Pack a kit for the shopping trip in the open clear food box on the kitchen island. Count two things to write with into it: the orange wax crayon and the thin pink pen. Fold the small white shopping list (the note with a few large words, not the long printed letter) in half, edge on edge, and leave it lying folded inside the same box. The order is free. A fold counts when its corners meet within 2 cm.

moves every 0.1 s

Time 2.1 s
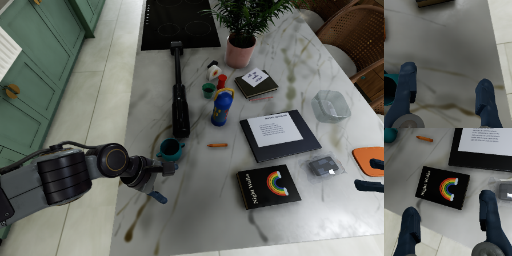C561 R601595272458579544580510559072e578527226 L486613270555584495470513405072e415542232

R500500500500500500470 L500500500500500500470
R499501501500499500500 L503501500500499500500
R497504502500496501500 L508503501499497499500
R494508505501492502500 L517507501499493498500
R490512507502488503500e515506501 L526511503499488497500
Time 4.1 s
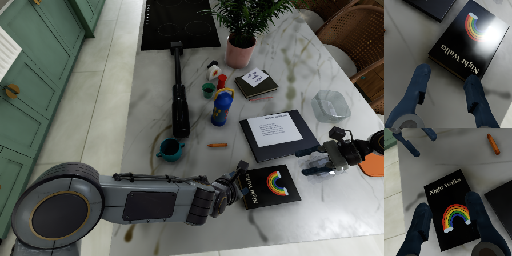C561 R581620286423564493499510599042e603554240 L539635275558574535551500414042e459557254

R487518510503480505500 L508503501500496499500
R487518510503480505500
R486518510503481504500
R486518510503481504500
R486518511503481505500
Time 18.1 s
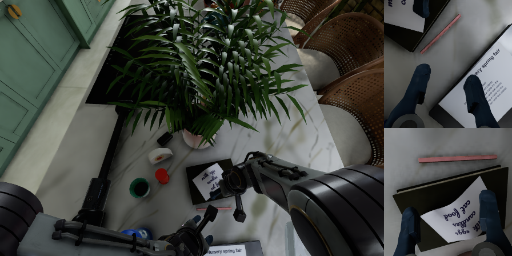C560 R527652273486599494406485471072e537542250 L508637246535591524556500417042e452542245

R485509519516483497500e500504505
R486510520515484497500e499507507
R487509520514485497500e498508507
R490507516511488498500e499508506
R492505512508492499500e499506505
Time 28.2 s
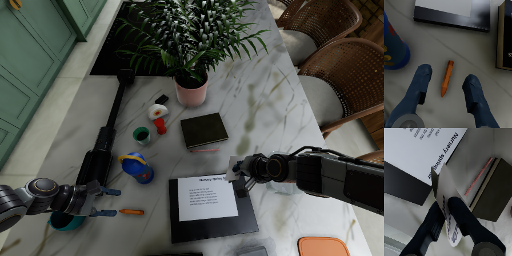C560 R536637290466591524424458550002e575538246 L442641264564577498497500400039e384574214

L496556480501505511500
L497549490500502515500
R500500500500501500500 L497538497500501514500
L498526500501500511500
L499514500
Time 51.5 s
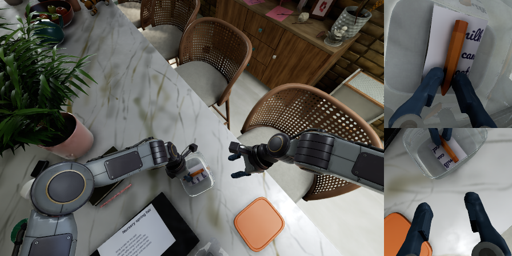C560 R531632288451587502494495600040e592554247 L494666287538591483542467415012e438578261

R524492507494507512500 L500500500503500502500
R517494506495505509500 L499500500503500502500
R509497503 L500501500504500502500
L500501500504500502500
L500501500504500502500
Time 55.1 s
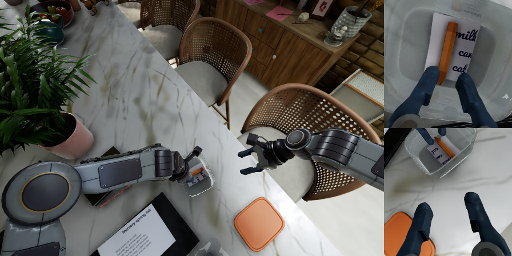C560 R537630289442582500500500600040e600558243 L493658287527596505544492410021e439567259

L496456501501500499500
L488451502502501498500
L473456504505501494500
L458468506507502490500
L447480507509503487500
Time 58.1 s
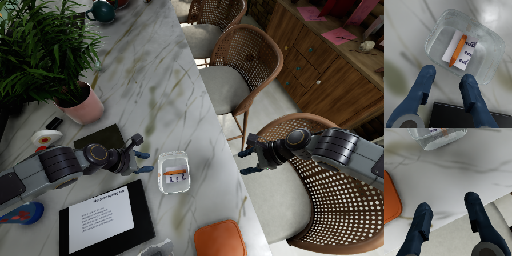C560 R538636291442582500500500600040e601564245 L462641294553582522538500407030e400567239

hold
hold
hold
L493502501500500500492
L485504502500500499500
L470508504501501498500
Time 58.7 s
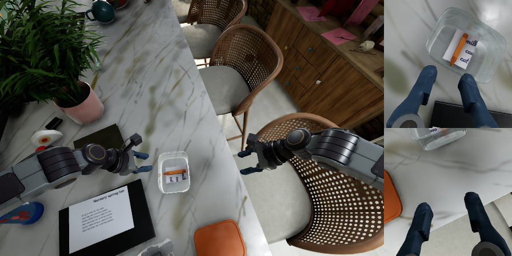C560 R538636292442582500500500600040e601564245 L460641294554582522538500407024e399567238

L458511506501501497500
L447514507502502496500
L441515508502502496500
L438516508502502496500
L437518508502502496500
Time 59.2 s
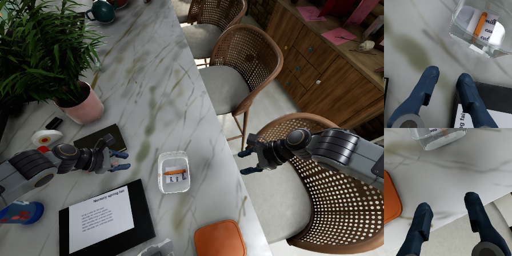C560 R538636291442582500500500600040e601564245 L438647297559578522535500406022e392573232

L438521508502502495500
L440526507502502496500
L446530506502501496500
L454532504502500497500
L467529502501500497500
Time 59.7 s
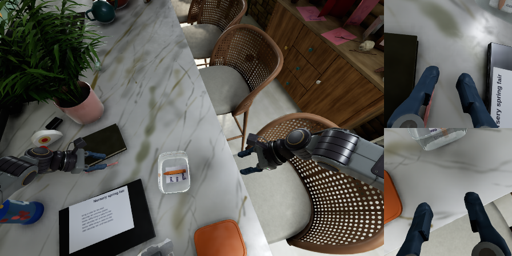C560 R538636292442582500500500600040e601564245 L414657300564573522533500406022e390583234

L478522501
L489513501
L495506501
hold
hold
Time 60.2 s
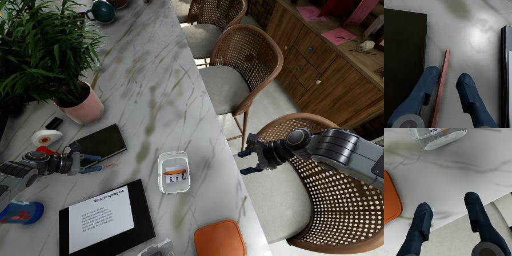C560 R538636292442582500500500600040e601564245 L408663300565572523533500406022e391589235

hold
hold
hold
L501500501
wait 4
L501501500500500502497
L502502500499500504500
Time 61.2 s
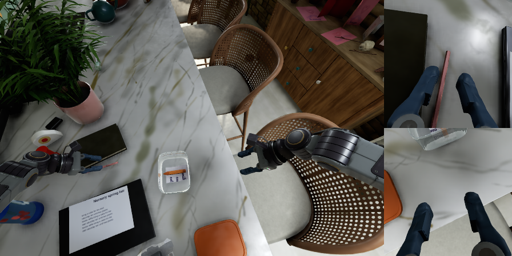C560 R538636292442582500500500600040e601564245 L408663300565572523533500406022e391589236

L504505500497500508500
L505507500496500512500
L506507500495501514500
L505508500495501514500
L504511500496501511500
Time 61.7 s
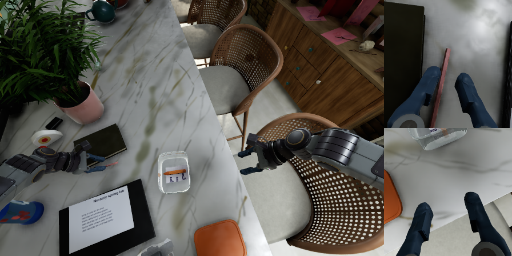C560 R538636292442582500500500600040e601564245 L410666300553583518532500405019e394584239

L503515500498500507500
L502517500499500504500
L500517500
L500512500
hold
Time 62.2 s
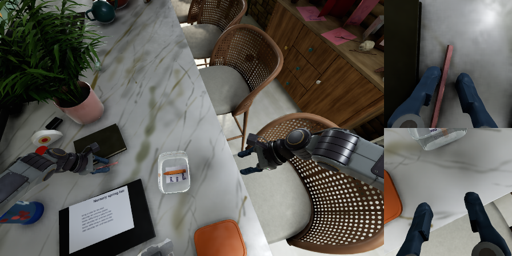C560 R538636291442582500500500600040e601564245 L411672300547587516532500405019e396586242

hold
L499500500500500500481
hold
hold
hold
hold
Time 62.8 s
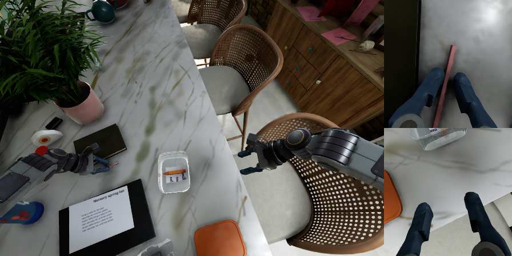C560 R538636292442582500500500600040e601564245 L411673300547587516532500405007e396586242

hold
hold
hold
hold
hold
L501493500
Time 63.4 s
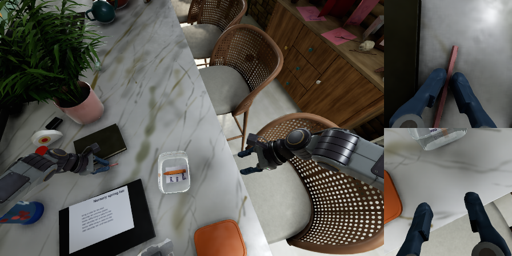C560 R538636292442582500500500600040e601564245 L411673300547587516532500405006e396586242

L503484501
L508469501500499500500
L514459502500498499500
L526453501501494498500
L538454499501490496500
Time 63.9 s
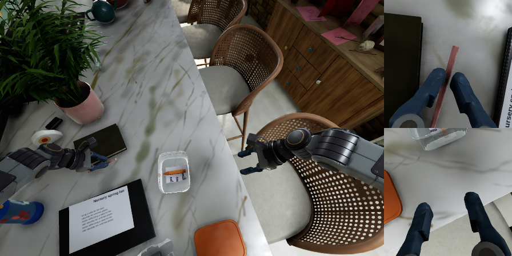C560 R538636292442582500500500600040e601564245 L415660301547586518535501406007e395578238

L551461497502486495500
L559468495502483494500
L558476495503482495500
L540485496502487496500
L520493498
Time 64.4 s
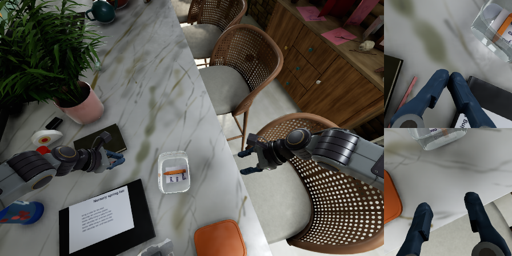C560 R538636291442582500500500600040e601564245 L437647299547582532555501417000e392572232

hold
hold
hold
L496502501500502499520
L491504503501504498500
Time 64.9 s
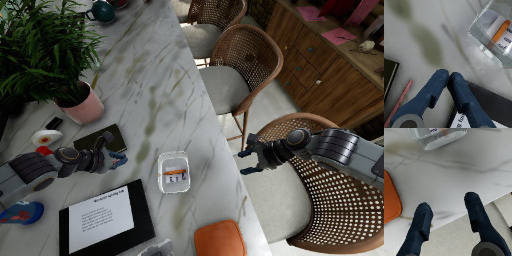C560 R538636291442582500500500600040e601564245 L438647299548582533556500417000e392572232

L483509506502509497500
L476513508502513495500
L468519509503516494500
L462523510503517493500
L460528508503514493500
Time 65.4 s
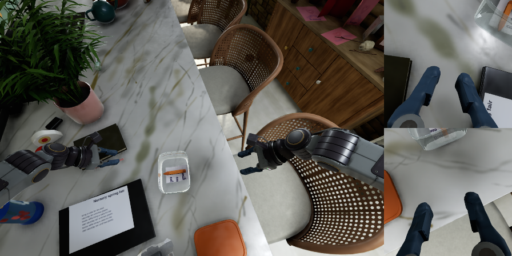C560 R538636291442582500500500600040e601564245 L426654303560576524538499408020e392578235

L462530506503510494500
L470527503502506495500
L479521501
L489512500
hold
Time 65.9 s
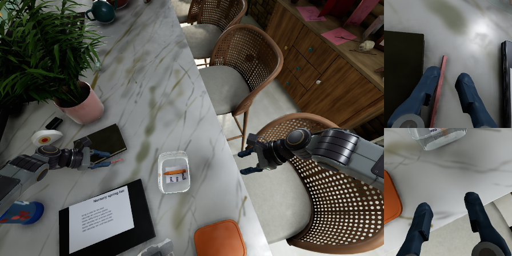C560 R538636292442582500500500600040e601564245 L416663304566572521531499405020e393588239

L499501500501499500500
hold
hold
L500500500500500500500
L500501500499500501500
L500502500499500503500
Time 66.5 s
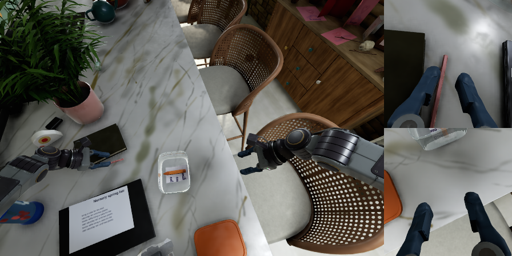C560 R538636292442582500500500600040e601564245 L415663304566572522532500405020e393589239

L502504501498500506500
L503506501497500510500
L504508501496500513500
L503508500495500515500
L503510500496500513500
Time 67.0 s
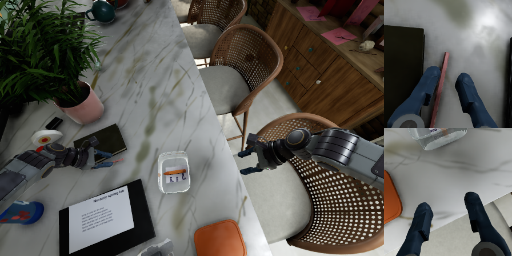C560 R538636292442582500500500600040e601564245 L417666304555581518532500405020e396585242

L502514500497500510500
L502517500
L500518500
L500514500
hold
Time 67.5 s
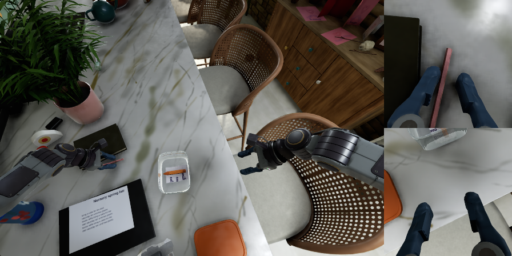C560 R538636291442582500500500600040e601564245 L417672304548586516532500405020e399586245

hold
L500501500
L500500500499500500480
hold
L500500500
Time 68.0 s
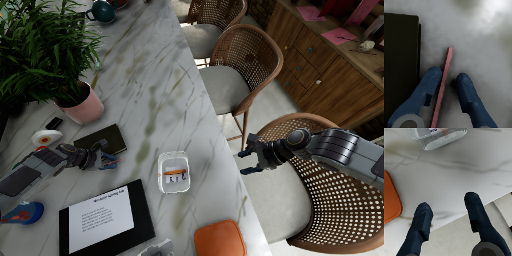C560 R538636292442582500500500600040e601564245 L417673304548587515532500405014e399587246

hold
hold
hold
hold
hold
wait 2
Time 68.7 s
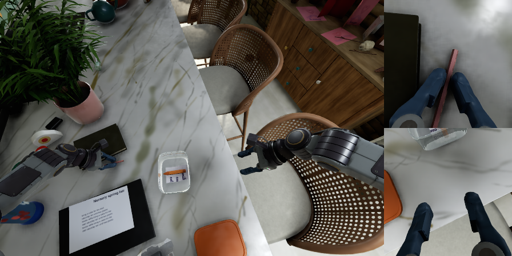C560 R538636292442582500500500600040e601564245 L417673304548587515532500405006e400587246

L501493501
L503484501
L507470501
L513459501501498499500
L525453499501494498500
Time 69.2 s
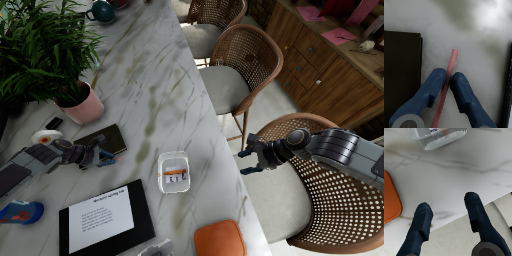C560 R538636292442582500500500600040e601564245 L420663305548586517533501406006e399581244

L537453497502489497500
L549460494502485495500
L556467492503482494500
L559474491503480494500
L560478491503479494500
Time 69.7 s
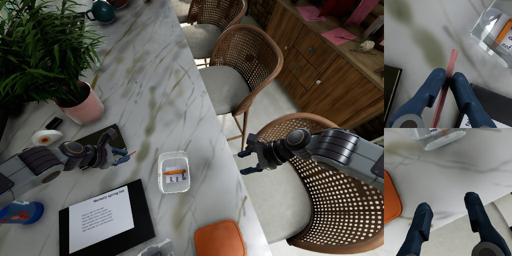C560 R538636291442582500500500600040e601564245 L441647302547582532555501416006e395571236

L560484492502478495500
L558488493502478496500
L557494494501478498500
L554498494500478499500
L553503495499478500500
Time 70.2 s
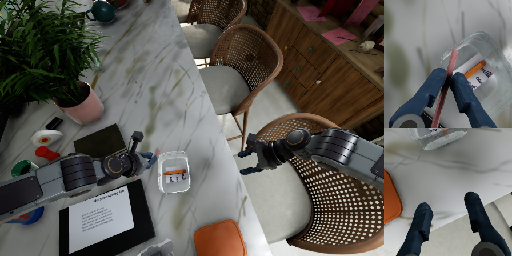C560 R538636292442582500500500600040e601564245 L466644299537580547579500439006e403567242

L550508496499478500500
L546518496497479501500
L540529497495482502500
L527537497493488503500
L514539498493494504500
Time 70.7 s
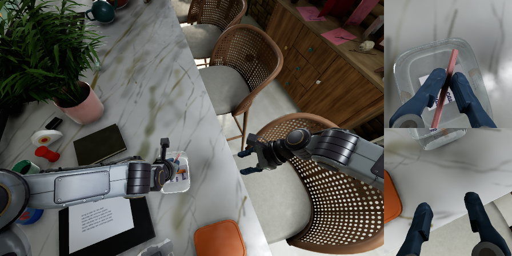C560 R538636292442582500500500600040e601564245 L483654298522584550592499461006e427567256

L504533499494498503500
L500526500
L499520500
L499517500
L500516500
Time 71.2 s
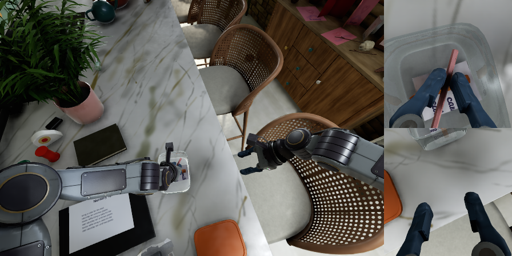C560 R538636291442582500500500600040e601564245 L483665298519587546592500462006e432574260

L500515500
hold
L500505500
hold
hold
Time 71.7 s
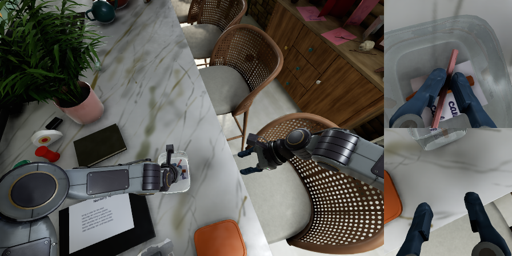C560 R538636292442582500500500600040e601564245 L483668298519587546592500462006e432577261

hold
hold
L500500500500500500514
hold
hold
hold
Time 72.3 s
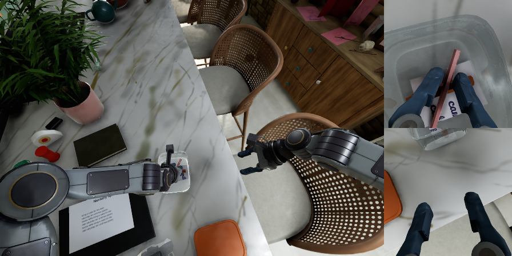C560 R538636292442582500500500600040e601564245 L483668298519587546592500462017e432577261

hold
hold
L500499500
L500495500
L500491500
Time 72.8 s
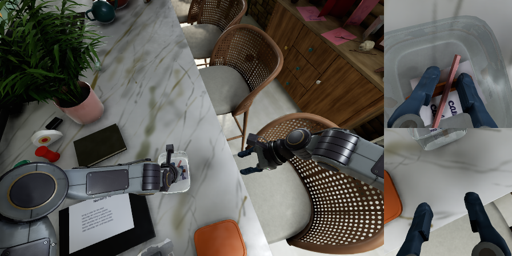C560 R538636292442582500500500600040e601564245 L483667298519587546592500461020e432577261

L500488500
L500487500
L500486500
L500485500
L500477500
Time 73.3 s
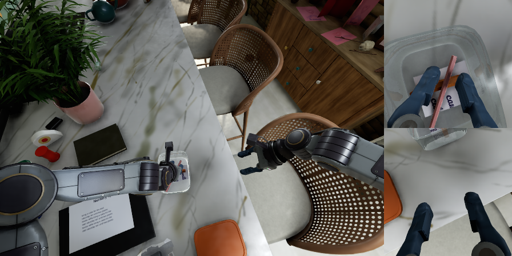C560 R538636291442582500500500600040e601564245 L483661298519587546592500461020e431573260

L500468500
L497456499
L493448497500500500520
L480448492
L468453487
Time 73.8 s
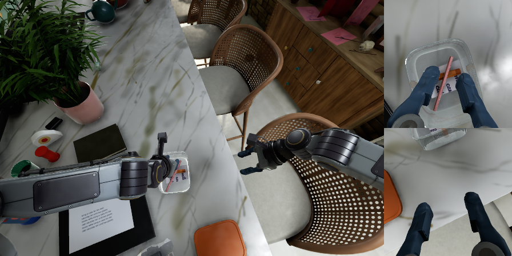C560 R538636292442582500500500600040e601564245 L479642296520586547592500462024e426561253

L455463481
L449470479
L449477478
L453481480
L464486484
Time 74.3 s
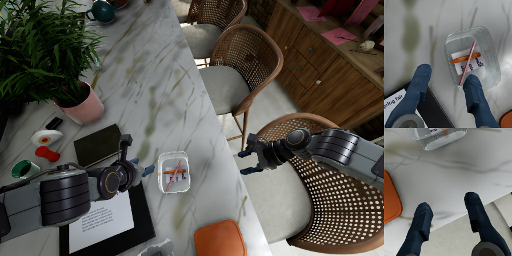C560 R538636291442582500500500600040e601564245 L459630288520586547592500462040e406555236

L474490488
L485495493
L493498497
hold
hold
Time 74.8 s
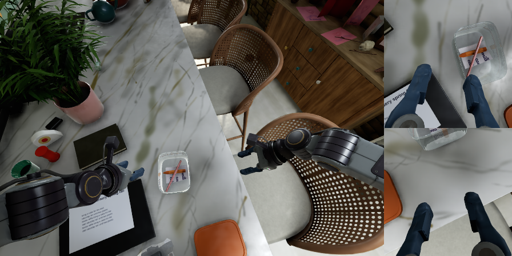C560 R538636292442582500500500600040e601564245 L454628286520586546592500461040e400556229

hold
hold
hold
hold
hold
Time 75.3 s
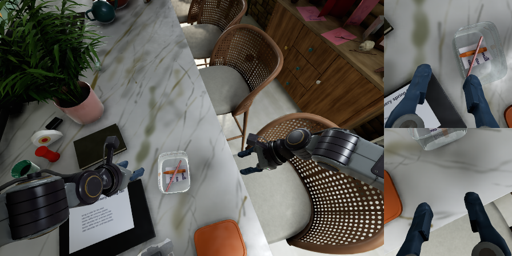C560 R538636291442582500500500600040e601564245 L454628286519586546592500462040e400556229

done
